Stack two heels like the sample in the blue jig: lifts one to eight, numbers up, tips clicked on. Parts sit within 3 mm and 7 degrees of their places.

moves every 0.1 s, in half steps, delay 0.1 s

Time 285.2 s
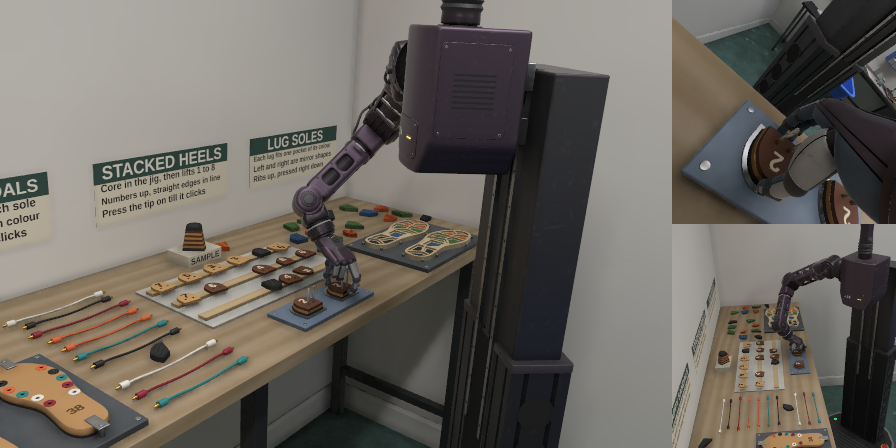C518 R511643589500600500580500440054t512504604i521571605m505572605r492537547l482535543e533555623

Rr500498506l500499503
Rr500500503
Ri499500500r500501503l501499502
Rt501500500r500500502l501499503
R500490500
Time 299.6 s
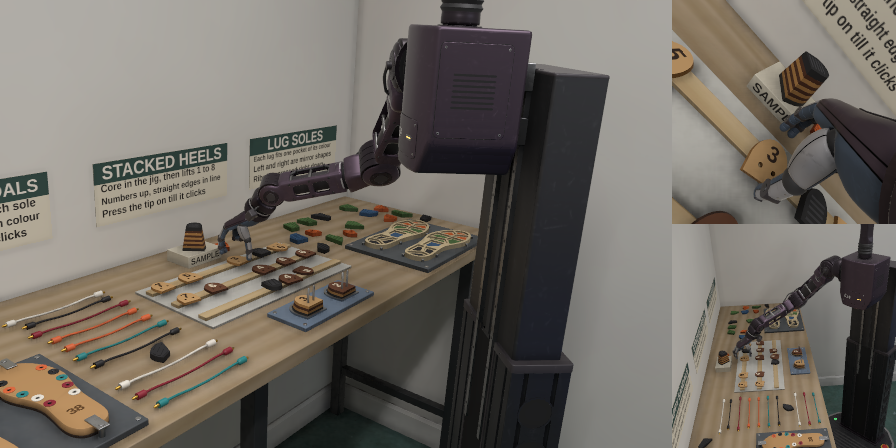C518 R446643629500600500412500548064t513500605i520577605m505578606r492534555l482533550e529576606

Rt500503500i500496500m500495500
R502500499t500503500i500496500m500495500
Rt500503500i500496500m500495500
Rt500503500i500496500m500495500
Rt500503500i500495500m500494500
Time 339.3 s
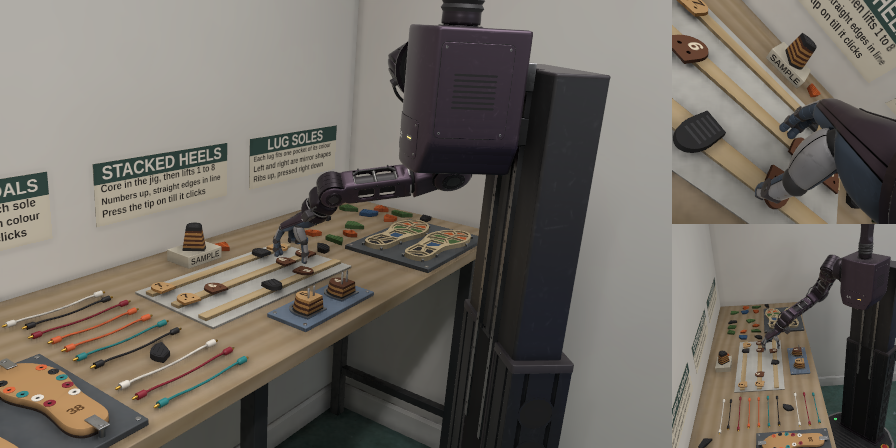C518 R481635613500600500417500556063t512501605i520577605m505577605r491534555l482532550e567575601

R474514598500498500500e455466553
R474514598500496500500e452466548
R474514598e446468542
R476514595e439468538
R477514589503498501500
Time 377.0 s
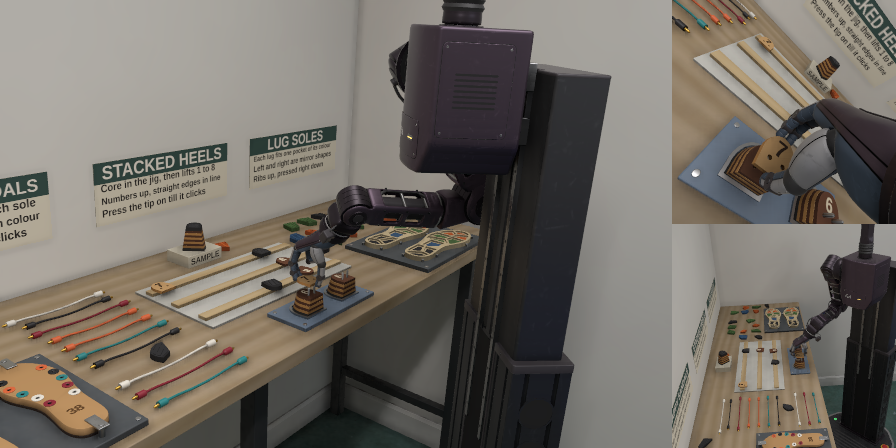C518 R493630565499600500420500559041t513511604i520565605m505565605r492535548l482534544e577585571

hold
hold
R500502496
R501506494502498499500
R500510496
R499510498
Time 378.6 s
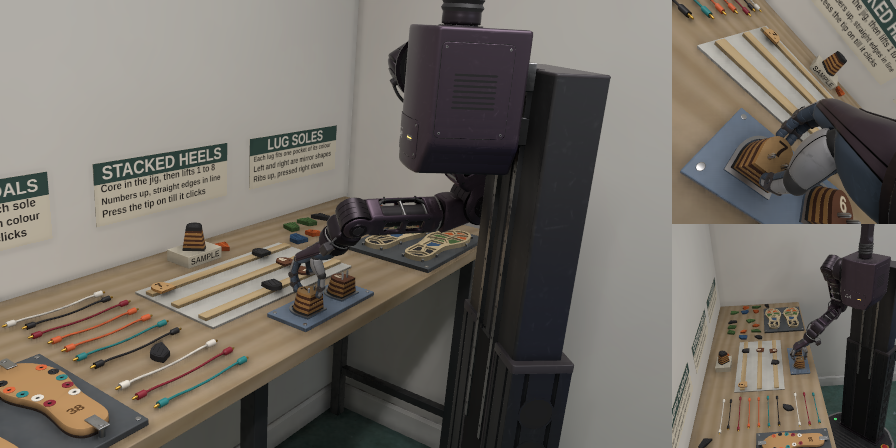C518 R493636565500600500419500559041t513511604i520564605m505564605r492535548l482534544e577585571

hold
hold
Rt500506499i500497499m500496499
Rt501500500i500499500m500499500
Rt500498500i500502500m500502500
Rt500496500i500505500m500505500
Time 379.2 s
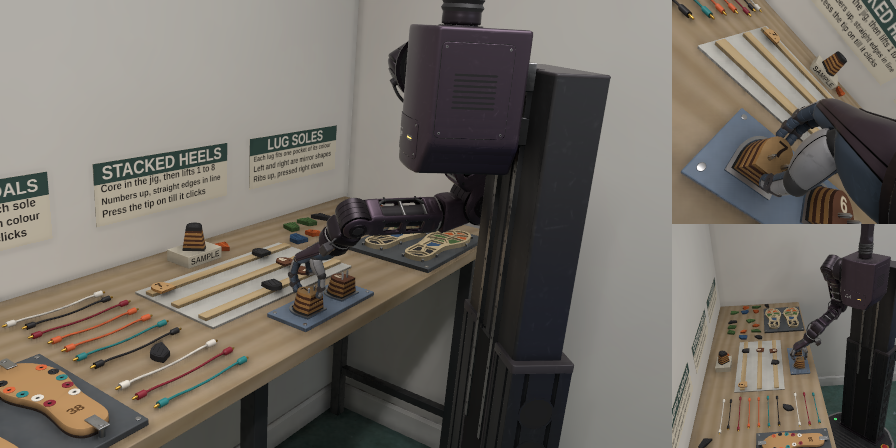C518 R493636564500600500419500559043t513509604i520565605m505565605r492535548l482534544e577585571

Rt500492500i500511500m500511500r500500502l500500501
Rm500510500r500499503l500499503
Rt500497500i500506500m500506500
Rr500499505l501499505
Rr500500504
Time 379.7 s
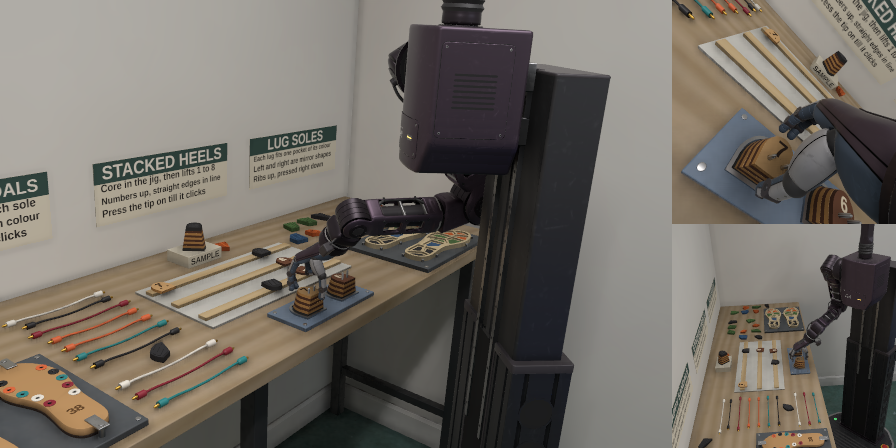C518 R493636564500600500419500559061t513502604i520576605m505576605r492534551l482533546e577585571

hold
R499494498r500500502
R499482498
R488472500r500500501
R466468507
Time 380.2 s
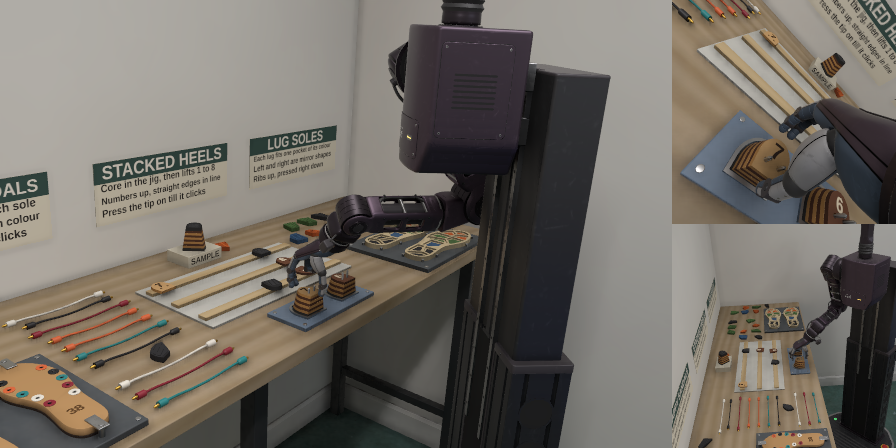C518 R493634564500600500419500559060t513503604i520576605m505576605r492533555l482532550e577585571

R439476512
R415492515500498500500
R401504518e406530518
R398512521500498500500
R399516520500498500500
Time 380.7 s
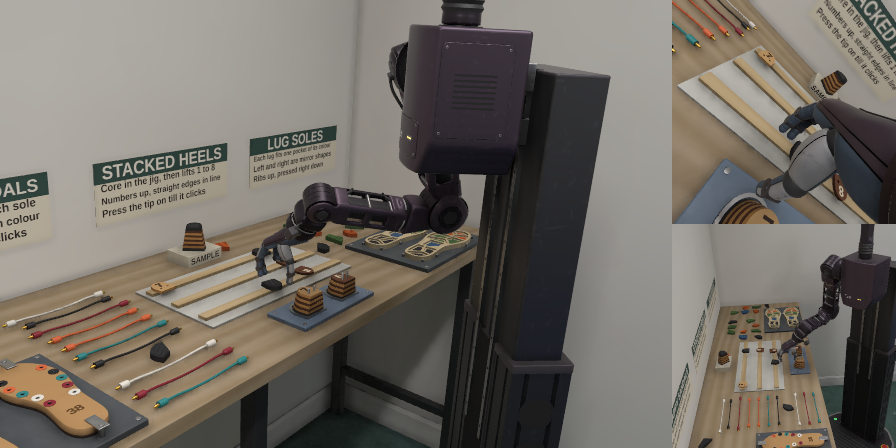C518 R473631569500600500418500558060t513503604i520576605m505576605r492534555l482533550e560591574

R401516518500498500500
R401516518500498500500
R401516518
R401516518501498502500
R404516519501496502500
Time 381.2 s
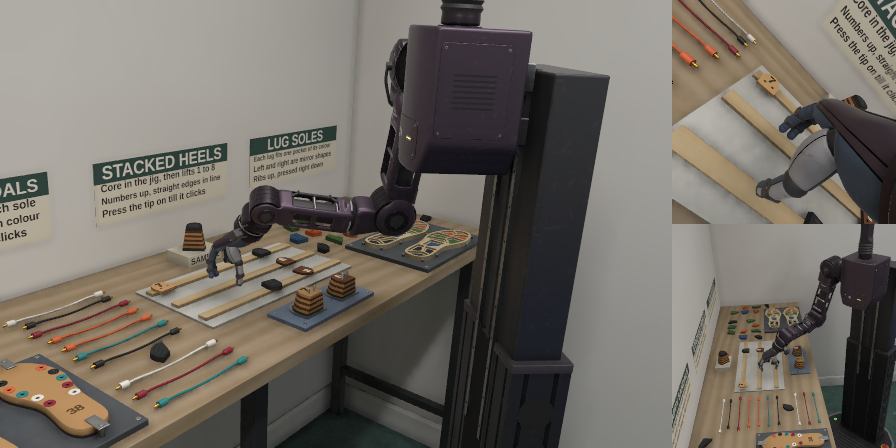C518 R446636574501600500418501557060t513503604i520576605m505576605r492534555l482533550e535594574

R404516519
R404516519
R406514518499498503500
R413514516
R430512512500498500500
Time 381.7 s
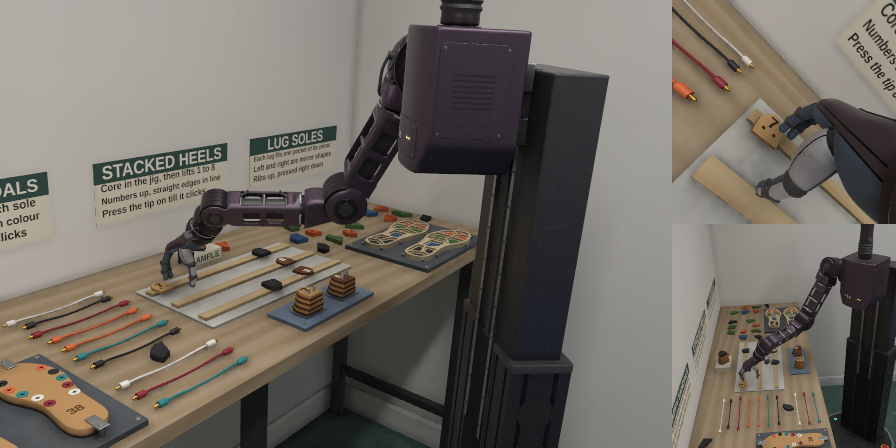C518 R420640580500600500416500555060t513503604i520576605m505576605r492534555l482533550e510588572

R456506506
R478502502
hold
hold
hold
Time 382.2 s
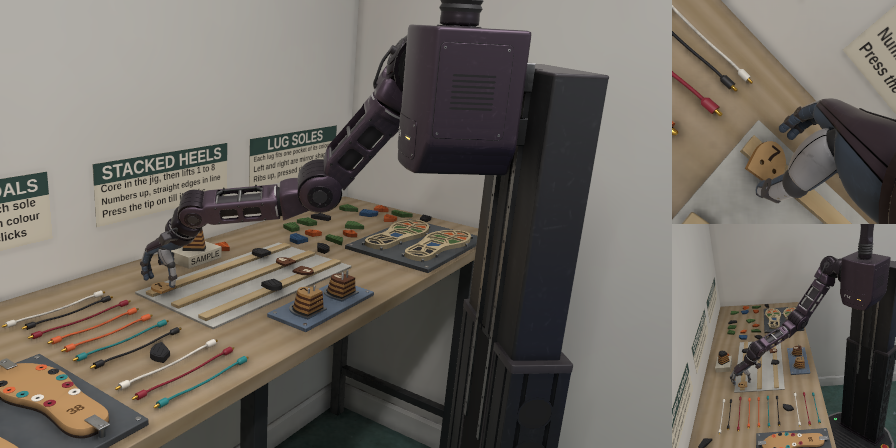C518 R411642582501600500416501554060t513503604i520576605m505576605r492534555l482533550e497582570

hold
hold
hold
R503498498
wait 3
R502514499t500506500i500495500m500495500
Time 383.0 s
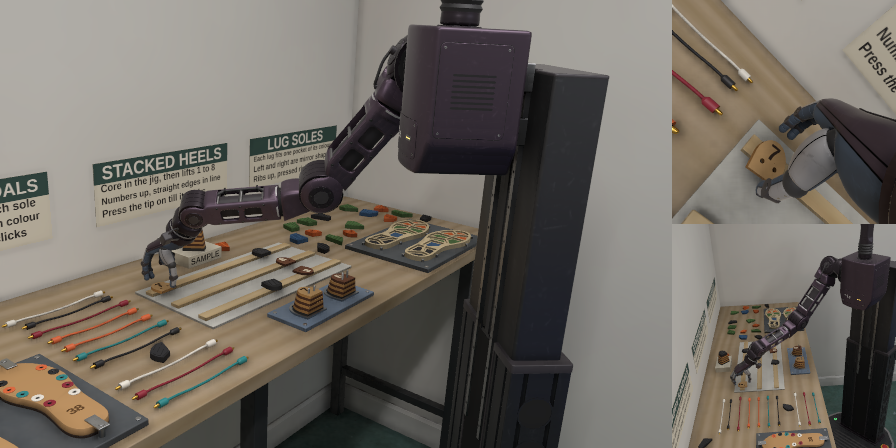C518 R412642582500600500416500554060t513503604i520576605m505576605r492534555l482533550e498582570

R502526499
R501518497t500506500m500495500
Rt500505500i500495500m500495500
R502498499t500505500i500495500m500495500
Rt500505500i500495500m500495500
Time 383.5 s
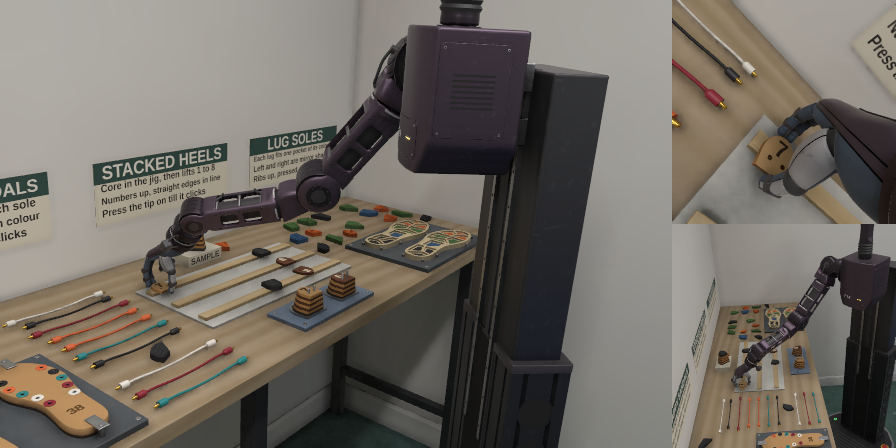C518 R412646582500600500416501554046t513510604i520569605m505569605r492534555l482533550e496581569

Rt500500501i500495500m500498500
Rt500501500i500499500
Rt500507499i500498499m500497499r500500499
Rt501513498i499497499m500495498r500500497l500500498
Rt501513498i499495499
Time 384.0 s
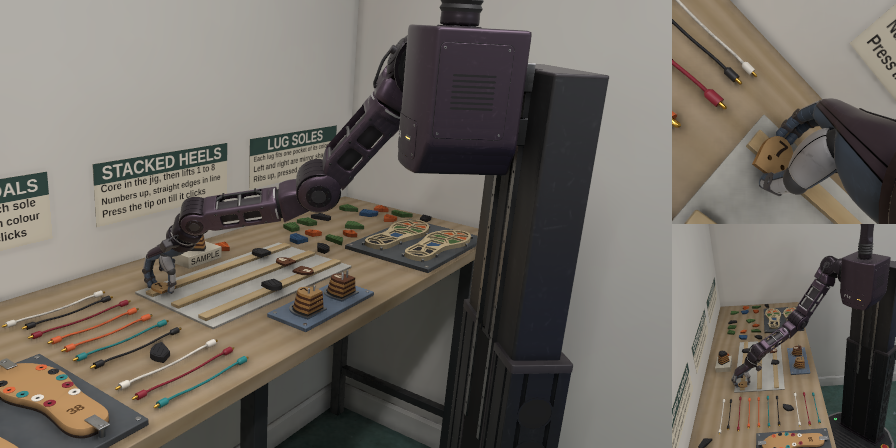C518 R412645582500600500416500554043t513511605i520566605m505567605r492534555l482533550e496581569

R502496499t501513499i499493500m500493499l501500498
R502486499r500500498l501501498
R506476499r500500498
R533470501t500512498r500500498l500500498e542520523
R563470503e572532533
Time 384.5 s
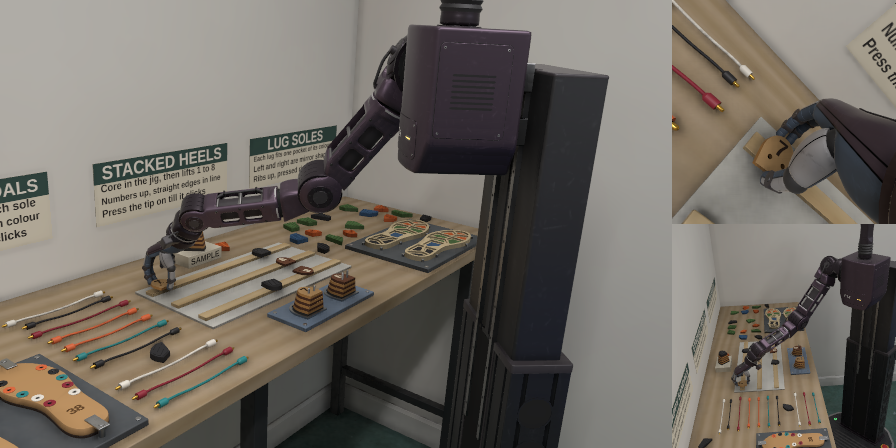C518 R412643582500600500416500554041t513512605i520566606m505566605r492534552l483533547e498582570

R588474505r500500498l500500498e592536535
R602482506500502500500e603532533
R606486505
R606488505500502500500r500501498l500501499
R606488505500502500500
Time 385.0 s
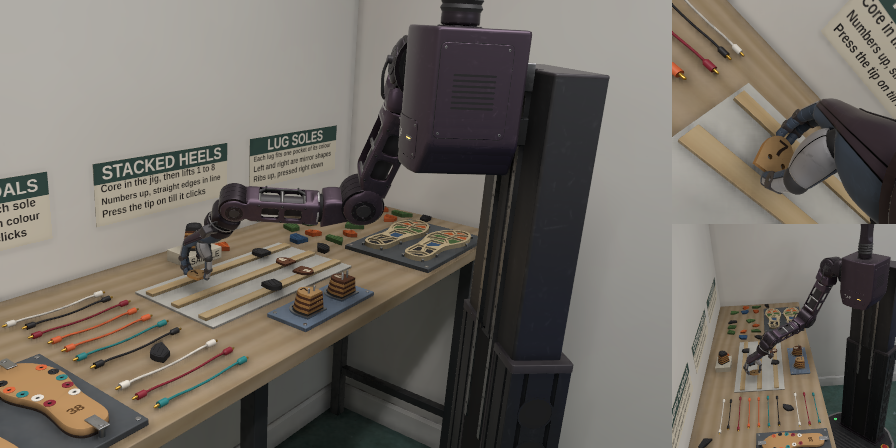C518 R434637584500600500416500555041t513512604i520566606m505566605r492533549l482533544e522590579

R606488508
R605488506500502500500
R605488506
R606488505501504497500r499501499l500501499e600478518
R605488506
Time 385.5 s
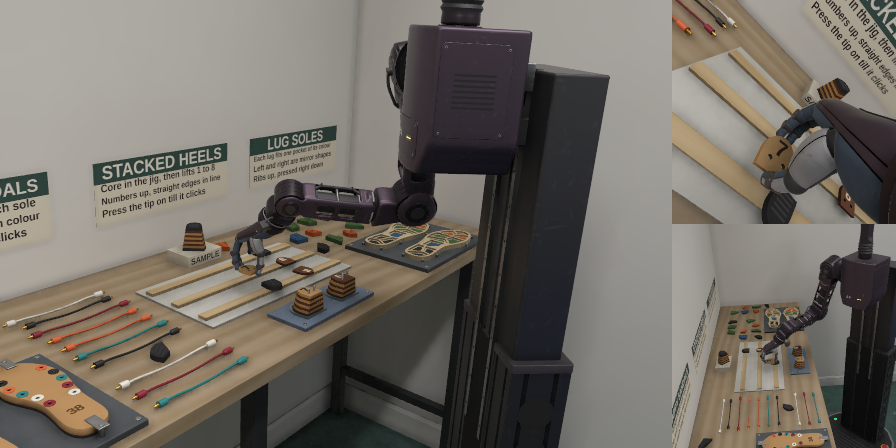C518 R462634586499600500417499556041t513512604i520566606m505566605r492534548l482534544e550590583

R605488506
R602488506500502500500
R605488506
R602490506500502500500
R595496505e586440492
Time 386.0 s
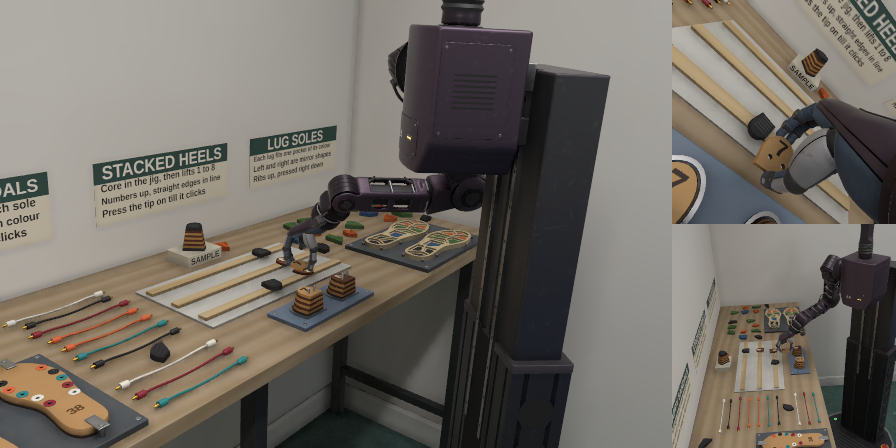C518 R491630588500600500419500558041t513512604i520566606m505566605r491535547l482535543e577580585

R582502504502502499500e571444489
R558504502
R535504500
R516502499
hold
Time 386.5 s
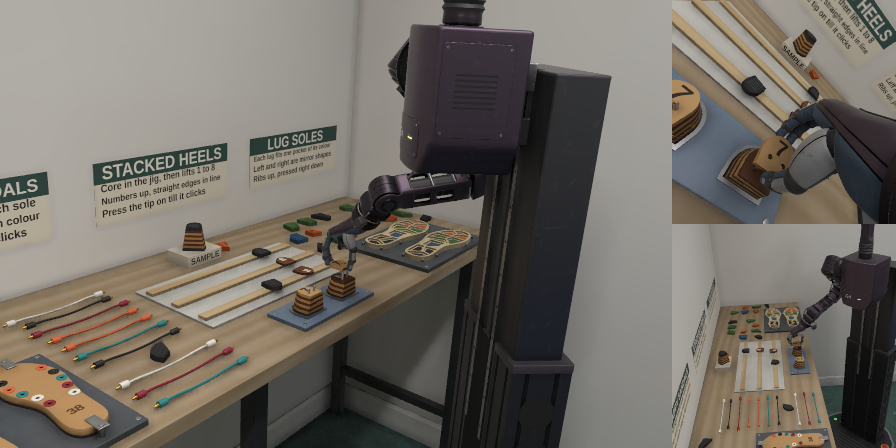C518 R510630589500600500419499559041t513512604i520566606m505566605r491535547l482535543e594567582

hold
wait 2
R496500498
R493502497
hold
hold
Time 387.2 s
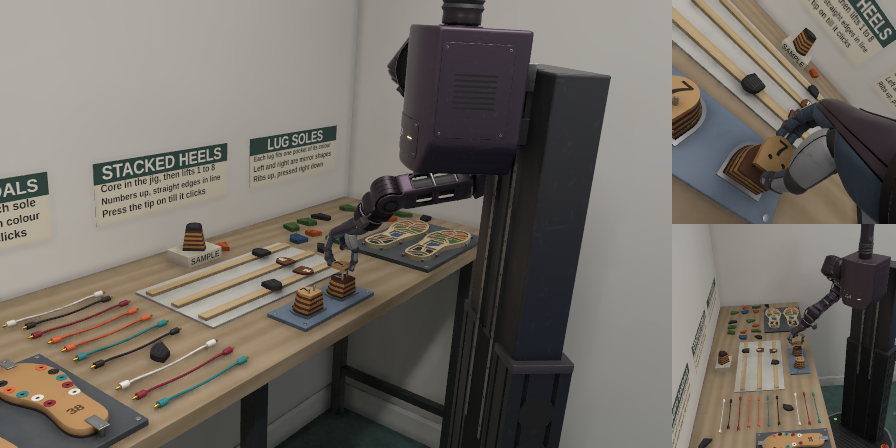C518 R510630589500600500419500559041t513512604i520566606m505566605r491535547l482535543e594567581

hold
R500500496
R501504494
R501506494
R500508496
R498510497
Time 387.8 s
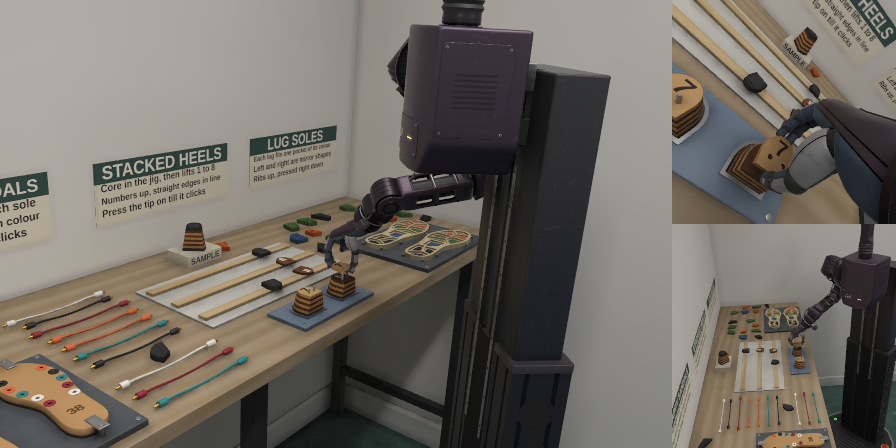C518 R511631588500600500419500559041t513512604i520566606m505566605r491535547l482535543e594567581

R498510497
R499510498
R499510498
R499510498
R498510497
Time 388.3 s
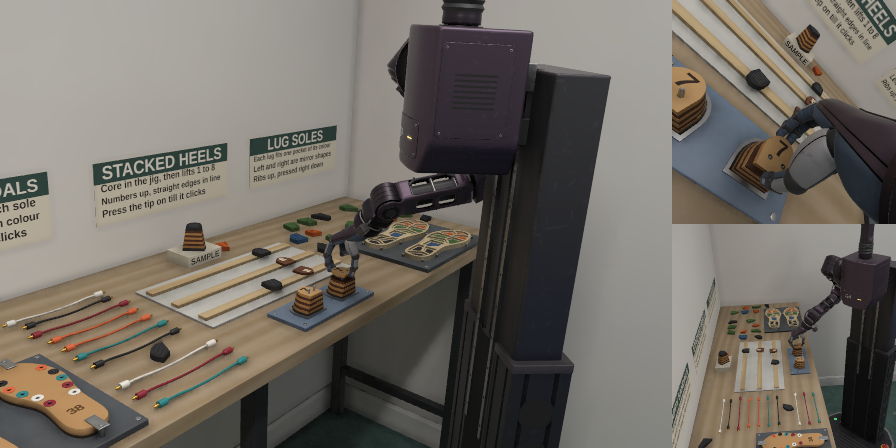C518 R511634588500600500419500559041t512512604i520566606m505566605r491535547l482535543e594568580

R498510497
R499510498
R499508498
hold
hold
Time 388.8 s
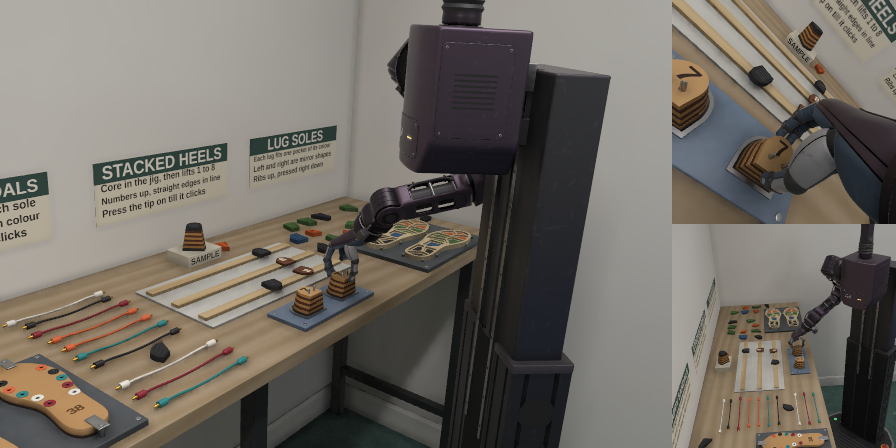C518 R511636588500600500419500559041t512512604i520566606m505566605r491535547l482535543e593569579

Rt501509499i500496499m500495499r500501500
Rt500503500i500498500m500498500
Rt500499500i500501500m500501500r500499500
Rt500497500i500503500m500503500r500499500
Rt500495500i500505500m500505500
Rt500491500i500509500m500509500r500500503l500499503
Rt500494500i500507500m500506500r500499503
Ri500504500r500499506l501498505
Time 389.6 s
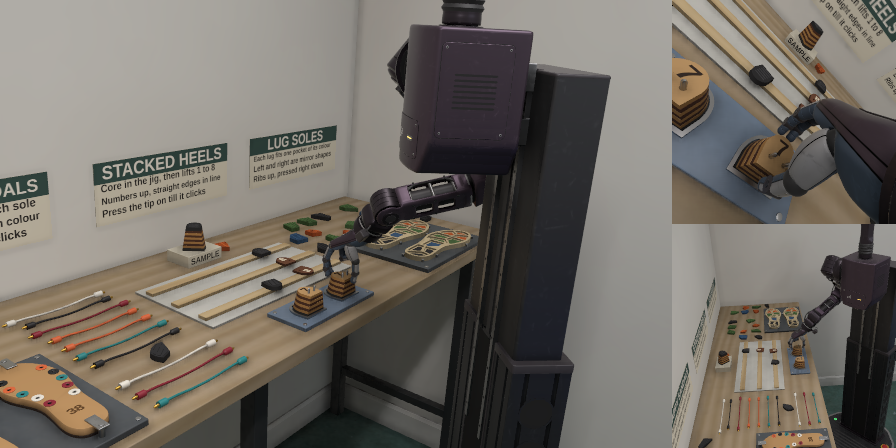C518 R511637588500600500419500559056t512505605i520573606m505574606r491535548l482534544e593569579

Rl500500503
hold
R497498499i500499500r500500502l500500501
R499488498r500500502l500500501
R496478500
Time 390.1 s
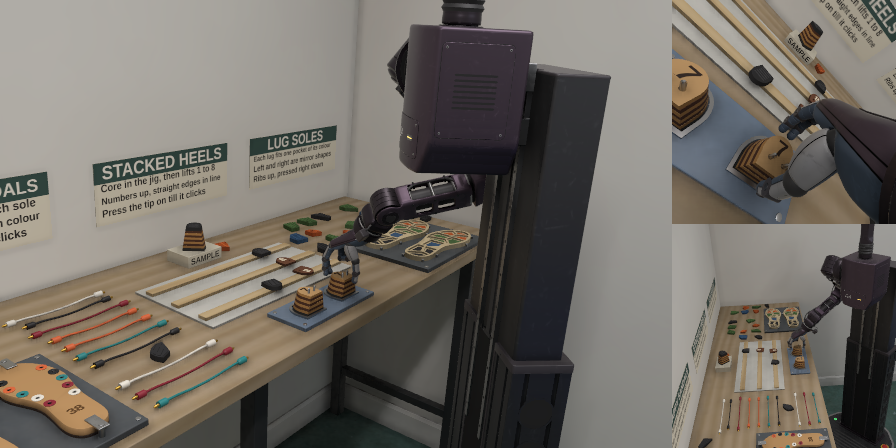C518 R511636588500600500419500559059t512503604i520575606m505575606r492534554l482534548e593569579

R485470514l500500501
R472470531500498500500
R455484553500494500500
R444506569500492500500
R442526573500492500500e438500575
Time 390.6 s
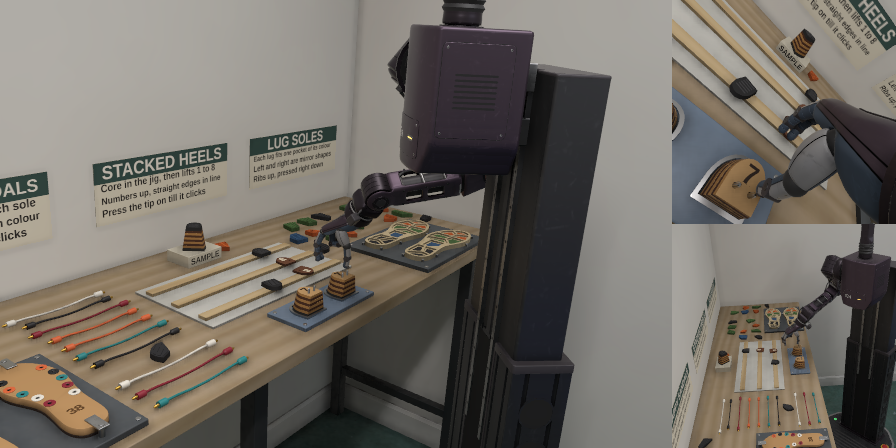C518 R504631597500600500418500557059t512503604i520575606m505575606r492534555l481534549e590568588

R444538569500494500500e437502562
R449540562500494500500
R457536552500494500500
R471526537
R481516523502498499500
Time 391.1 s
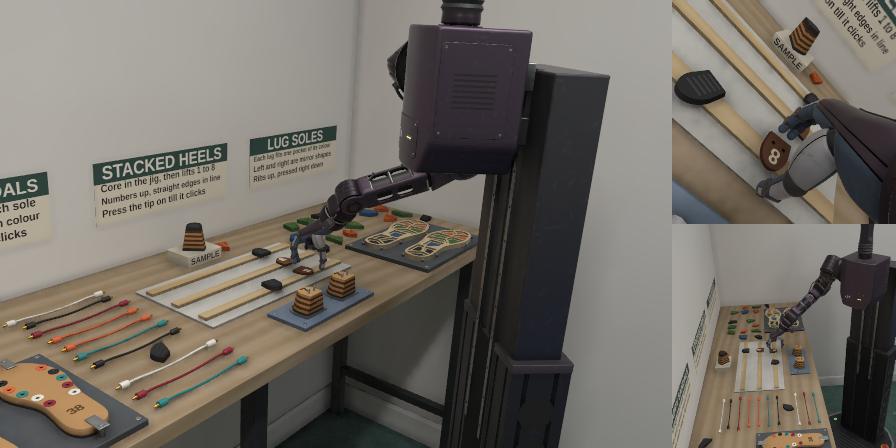C518 R491640614500600499414500552059t512503604i520575606m505575606r492534555l481534549e574569603

R491506508
hold
R499500498
hold
R499502498t500505500i500496500m500495500l501499501
R498514497
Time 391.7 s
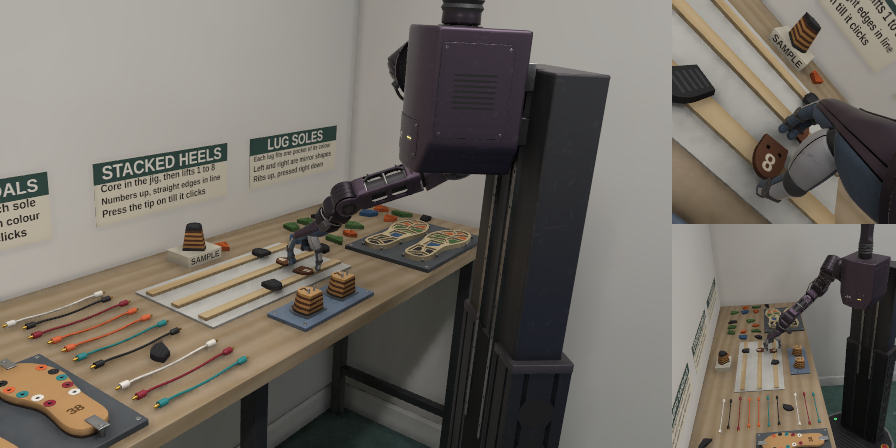C518 R489642617500600500414500551059t512503604i520575606m505575606r492534555l481534549e570569605

R498524497t500505500i500496500m500495500
R498518497t500505500i500496500m500495500
Rt500505500i500496500m500495500
Ri500496500m500495500
R501500497t500504500i500495500m500494500
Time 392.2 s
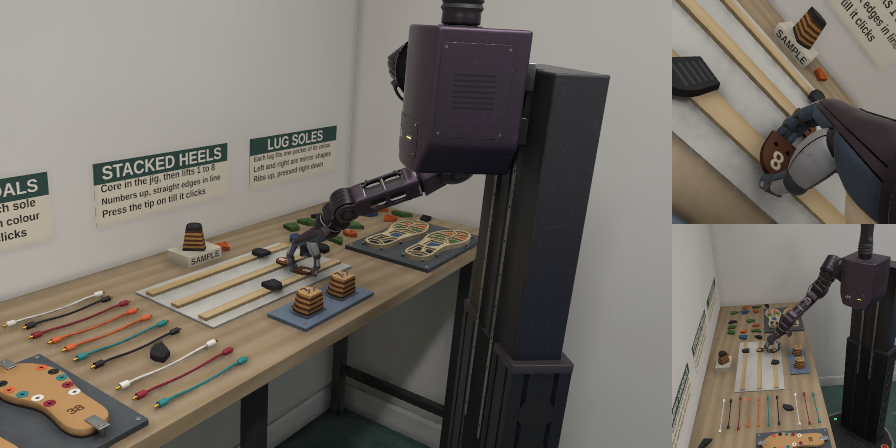C518 R489645616500600500414500551045t512510604i520568606m505568606r492534555l482533550e569571603

Rt500499500i500495500m500500499
Rt500501500i500499500m500499499
Rt500506500i500499500m500497499l500500499
Rt501512499i499497499m500494499r500500498l500500498
Rt501514498i499495499m500493499
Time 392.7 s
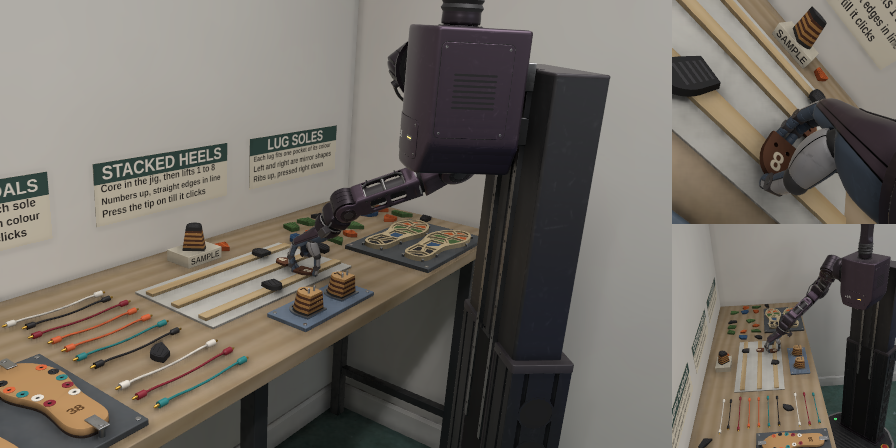C518 R489646616500600500414500551042t512510605i520566606m505566605r492534555l482533550e570571603

R499498498r500500497l501500498
R499488498500498500500t501513498i500494499l501501498
R498474497500494500500m500492498r500500498
R498466485499476494500r500500498l500500498
R499464472499456487500
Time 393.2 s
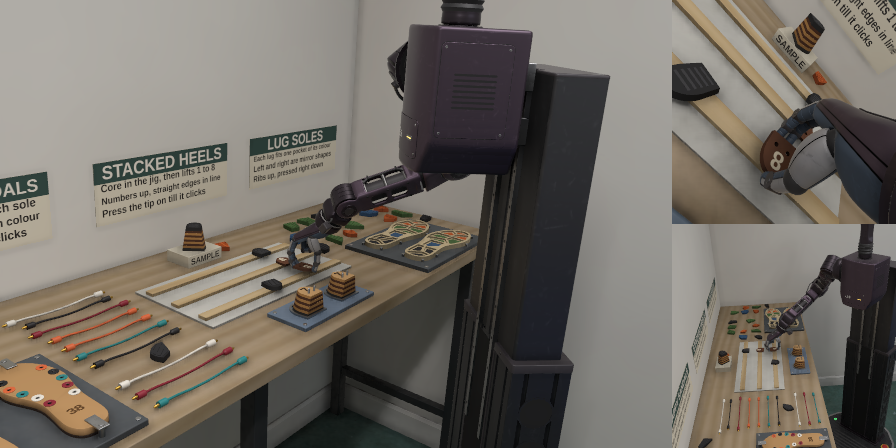C518 R489642616501600500412501548041t513512604i520565605m505565605r492534552l483534547e570569605

R498470459500436477500r500500498l500500498
R496474448501422471500
R498476443506416471500r500500498l500501498
R501478441509412473500
R504478441511412479500
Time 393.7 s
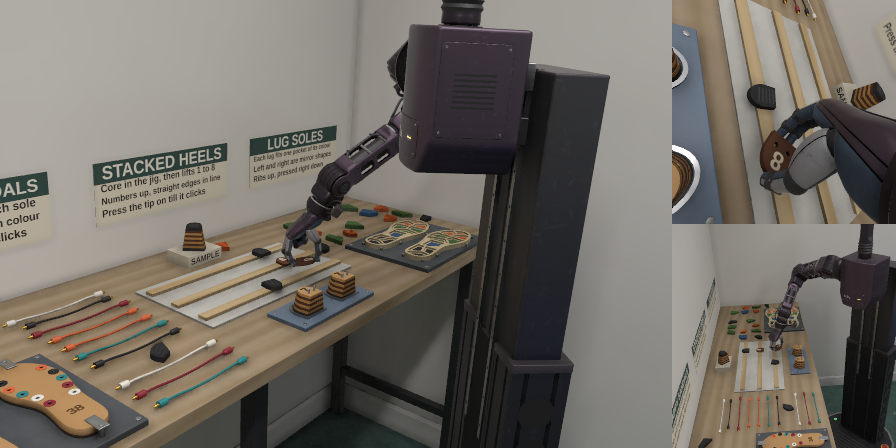C518 R490635604520597510403522486041t513512604i520565605m505565605r492533549l482534544e554548625

R505478443511412484500r500501499l500501499
R508480444506412491500
R507484446501412497500
R507486446496412500500
R507488446489414502500t500513498r500501499
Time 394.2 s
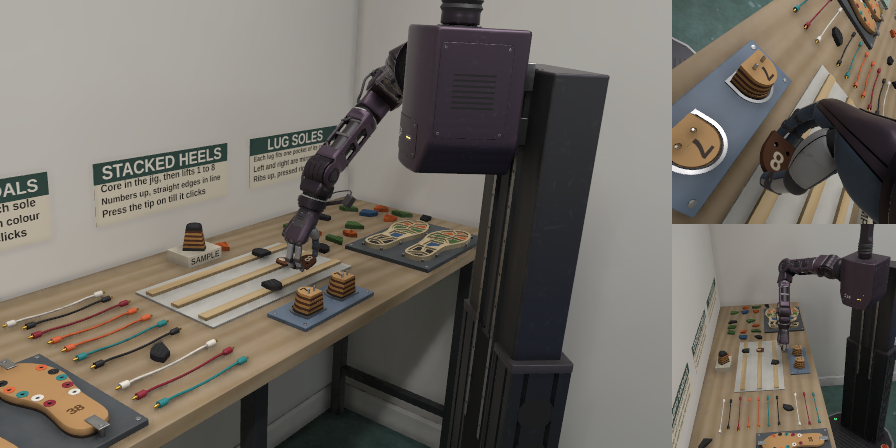C518 R491630590511594531446532423041t513512604i520565605m505565605r492534548l482535543e533536630

R507490446484414501500
R506494449480412498500
R505498450477412493500
R504502449475414490500
R503504447478414488500
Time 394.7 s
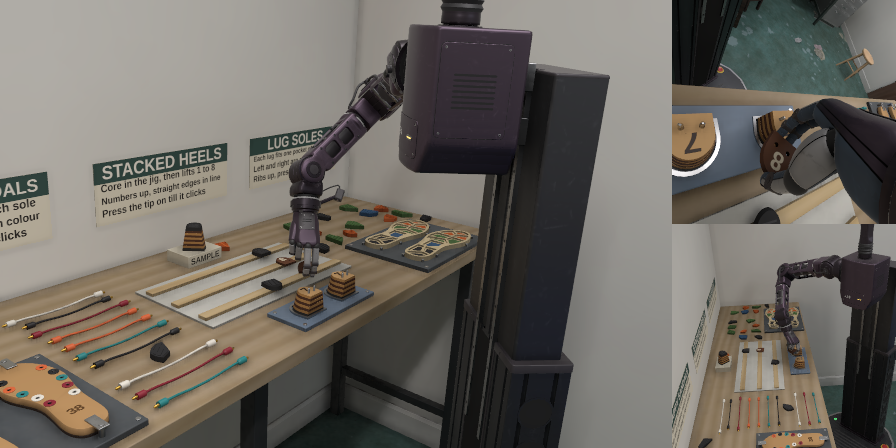C518 R492628577493599516520517403041t512512604i520565605m505565605r492535547l482535543e529542628

R502508450482416485500
R501508455487428487500e455562457
R501506464494442490500e450536465
R501504476500460496500e460516477
R501502486501476497500e476508487
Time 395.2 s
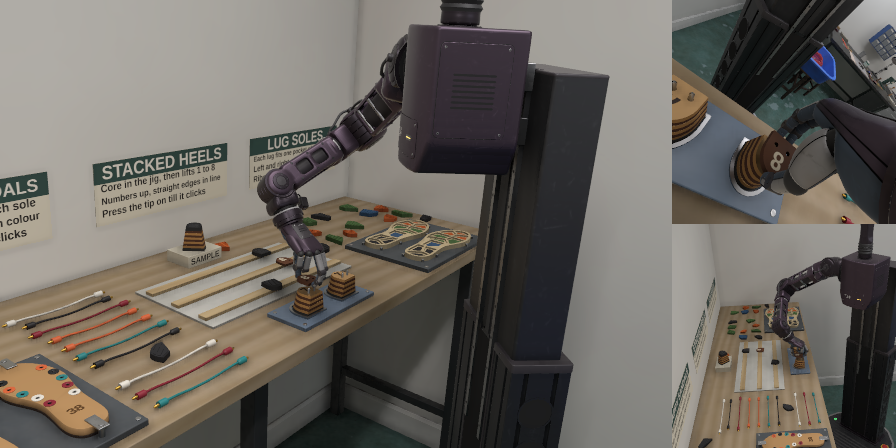C518 R493630565499600500576500435041t512512604i520565605m505565605r492535547l482535543e519558618

R501500494499490498500
R501500497500496500500
R502500499
hold
hold
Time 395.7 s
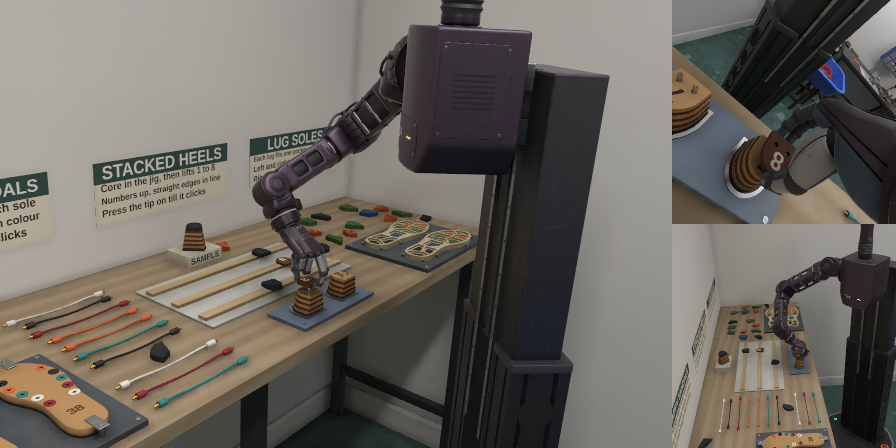C518 R493630564500600500581500441041t512512604i520565605m505565605r492535547l482535543e516560616

hold
hold
R503500498
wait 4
R502504499500502500500
R503506498e495492503
R502508499e492492502
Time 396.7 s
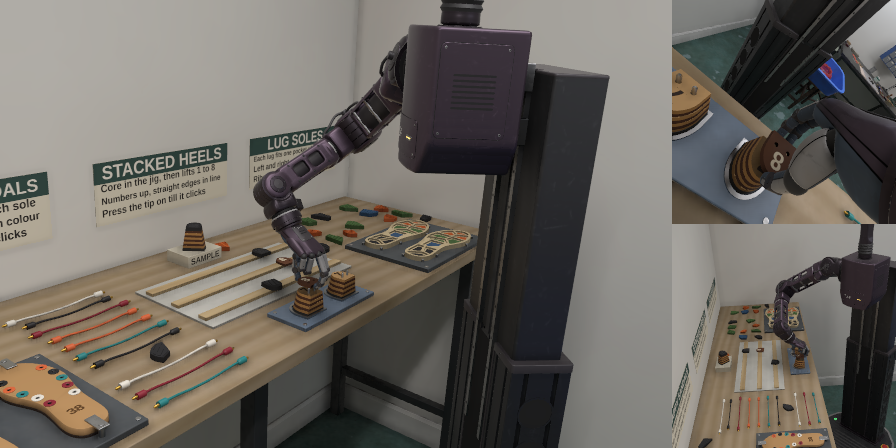C518 R494631564500600500580500441041t512512604i520565605m505565605r492535547l482535543e516560616

R500508500e493494500
R501510497e494496499
R501508497e493496500
R501508497e493498500
R502508499e494500499
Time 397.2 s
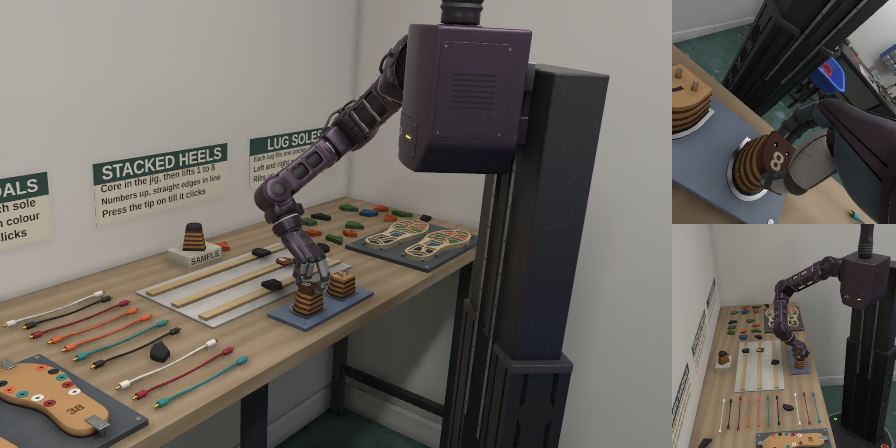C518 R494633564500600500580500440041t512512604i520565605m505565605r492535547l482535543e514558616

R499508498
R499506498
hold
hold
Rt501510499i499496500m500494499r500501500
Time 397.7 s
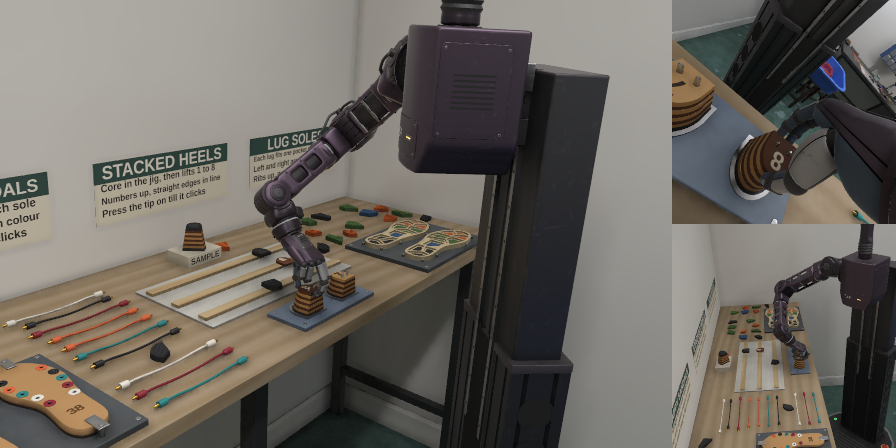C518 R494635564500600500580500440041t512512604i520565605m505565605r492535547l482535543e513559616

Rt500503500i500499500m500498500
Rt500499500i500501500m500501500r500499500
Rt500497500i500503500m500503500r500499500
Rt500495500i500505500m500505500
Rt500492500i500509500m500509500r500500503l500499503
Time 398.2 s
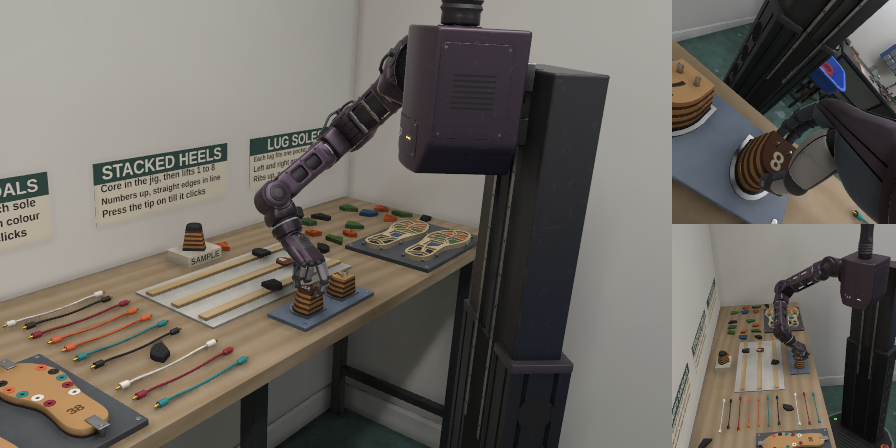C518 R494635564500600500580500440044t512510604i520567605m505567605r492535547l482535543e513559616

Rt500495500i500507500m500507500r500499503
Rr500499506l500498505
Rl500500503
hold
R501498497r500500503l501500502
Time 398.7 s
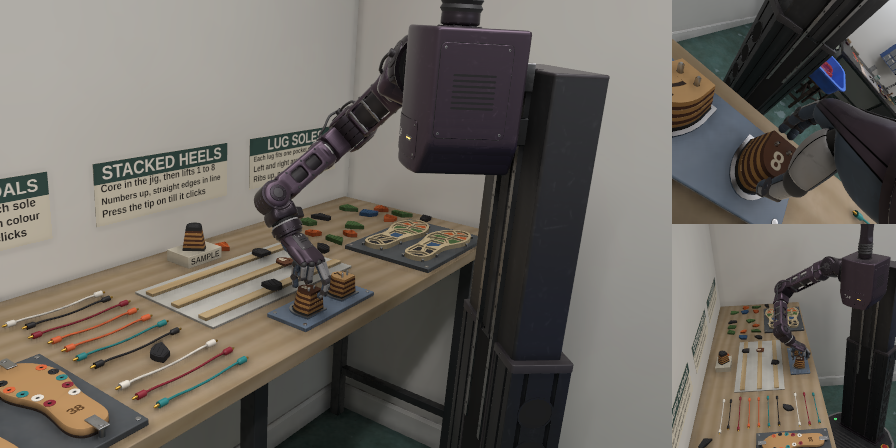C518 R494635564500600500580500440058t512504604i520575605m505575605r492534553l482533547e513559616

R501486497l501499502e494486506
R499474498500504500500e493474511
R496474500500522500500e503472517
R490482499500544500500
R484490501500564500500
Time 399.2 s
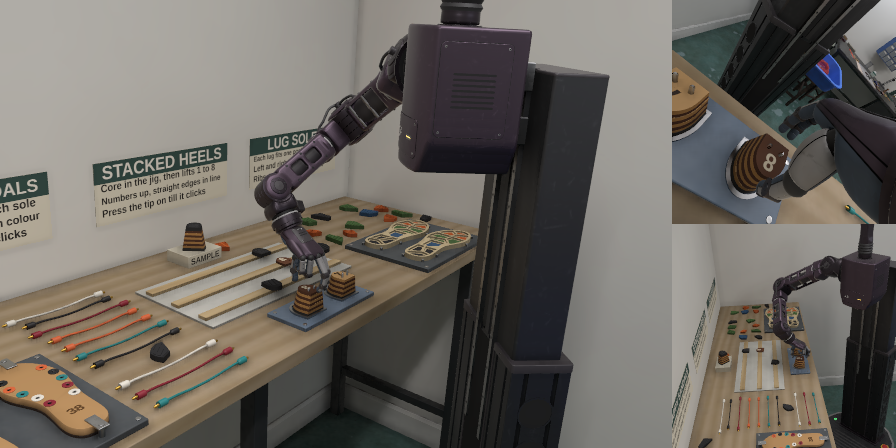C518 R493631564500600500576500435059t512503604i520575605m505575605r492533556l482533550e513554618

R479496501500578500500
R478498502500586500500
R477498500500588500500
R477500500500588500500
R478500502501586502500
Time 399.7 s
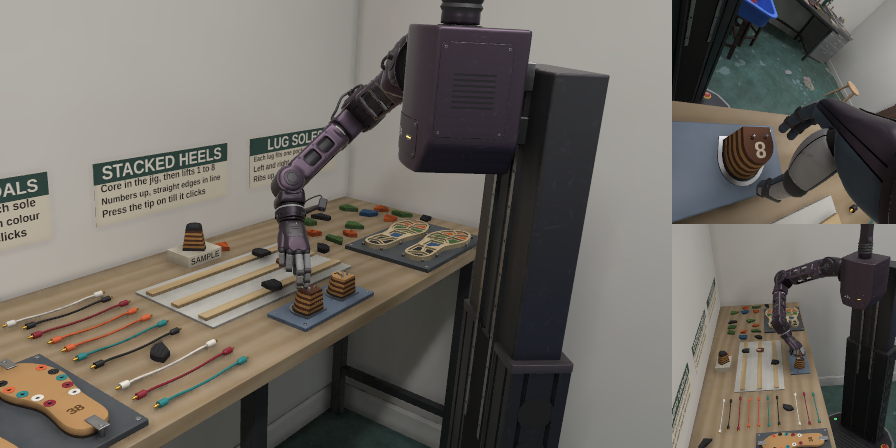C518 R488630565500600500515500401059t512503604i520575605m505575605r492533556l482533550e520548624

R479500504501582502500e526486512
R482498502498576501500e539506506
R484500517498576501500e554514504
R484504543498580501500e571518501
R486510572500580500500e585520497
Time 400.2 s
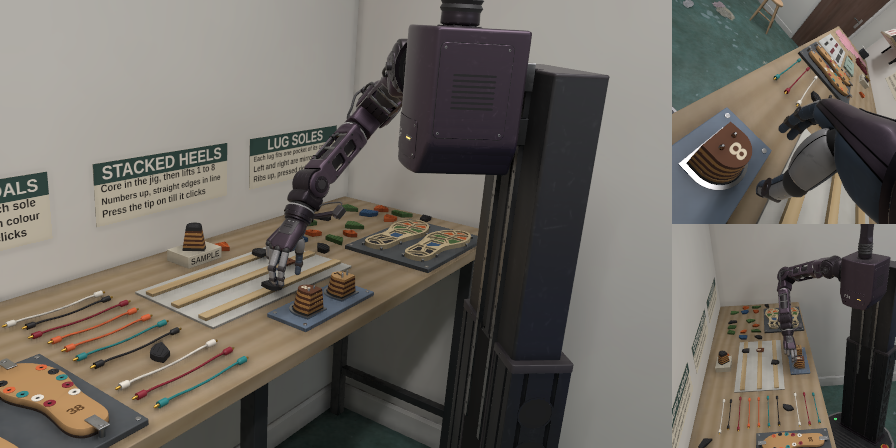C518 R482630567500600500444500417059t512503604i520575605m505575605r492533556l482533550e530546626

R489516596500580500500
R490522607502578499500
R491524611503578501500
R491524611503578501500
R494524609502578499500
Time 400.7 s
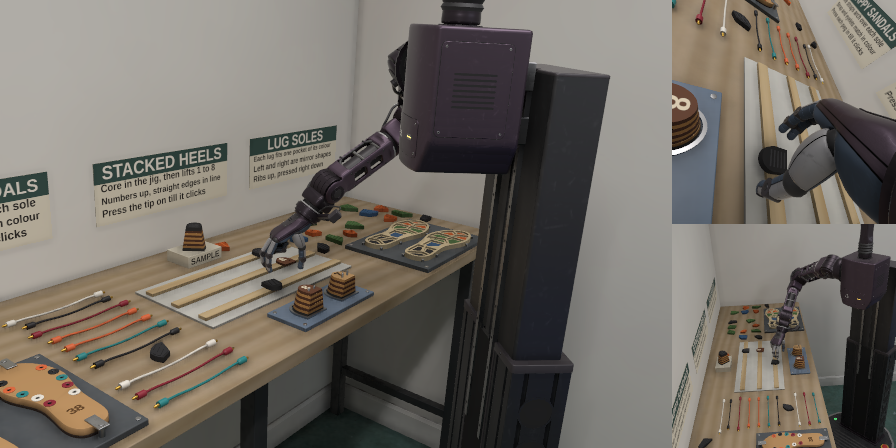C518 R479634592499600499403499475059t512503604i520575605m505575605r492533556l482533550e552554622

R493524610502578499500
R491524608502578499500
R491522600502574499500
R493520584501564497500
R494516562501548497500
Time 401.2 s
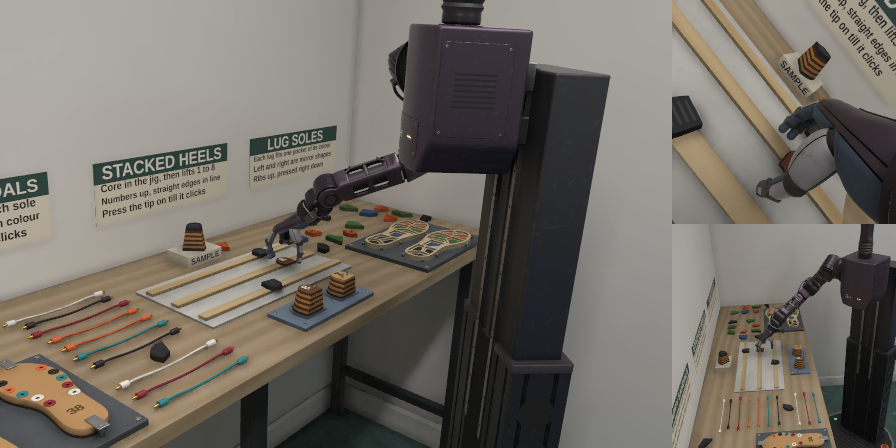C518 R477639621499600500409499542059t512503604i520575605m505575605r492533556l482533550e560569610

R496510540502532499500
R498506520502518499500
hold
R499500498500502500500
hold
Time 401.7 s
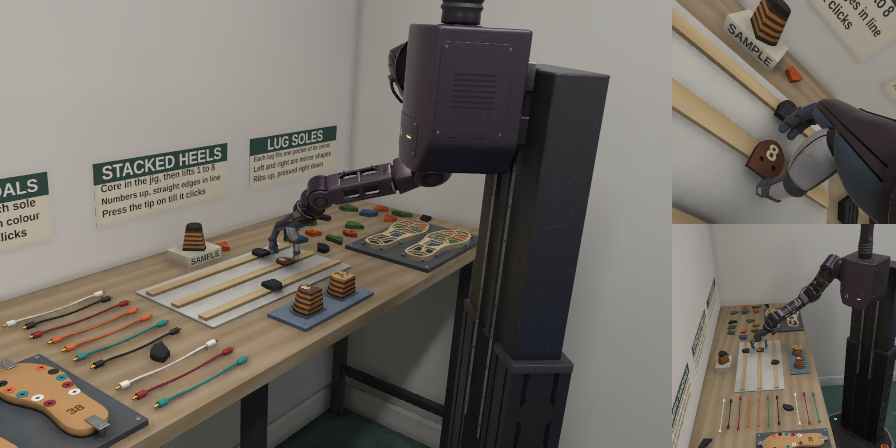C518 R476642631500600500424500565059t512503604i520575605m505575605r492533556l482533550e557574605

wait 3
R498500497
hold
hold
R499502498t500502500i500499500m500499500
R499514498t500506500i500495500m500495500
R499524498
